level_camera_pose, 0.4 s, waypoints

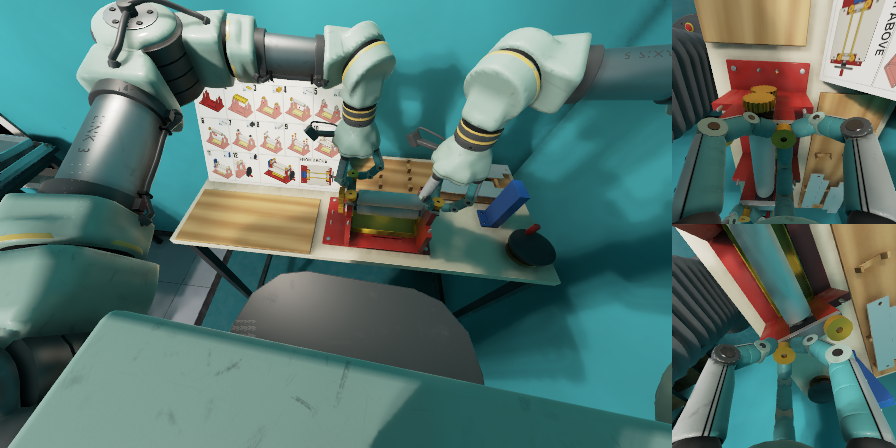R 213 364 305, 0 100 0, 92 0 39, 18, tips 0 -16 146, 15 7 146, -15 10 146. L 40 378 390, -1 100 0, -43 0 90, 18, tips 0 17 132, 14 -9 131, -15 -8 131. Base. Camera 513, 0 83 56, 100 0 0
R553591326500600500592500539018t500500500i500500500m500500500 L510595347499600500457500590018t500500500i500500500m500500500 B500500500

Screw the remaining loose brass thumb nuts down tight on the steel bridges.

R553591326500600500581500442003t500523487i472487481m527482480 L510594348500600500553500585003t500487491i482511486m518509486
